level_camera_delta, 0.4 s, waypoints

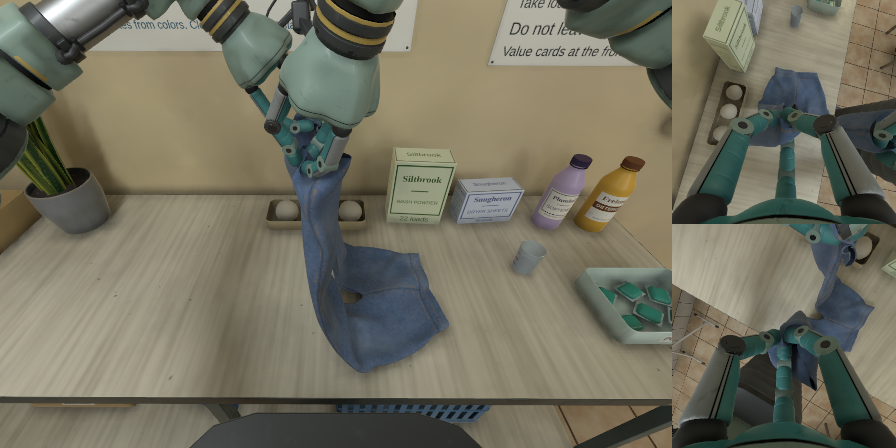R -35 190 326, -30 91 28, 95 32 -2, 2, tips 0 -11 145, 9 1 147, -6 4 147. L -34 190 457, 61 79 8, 58 -38 -73, 2, tips 0 4 146, 2 -8 146, -14 -3 144. Base. Head 0 42. Camera 1449, 0 67 74, 100 0 0

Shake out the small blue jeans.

R540499500500500500537t500527482i463483466m536479464 L540500500500500500534t500472478i470524467m532513476 B500530499
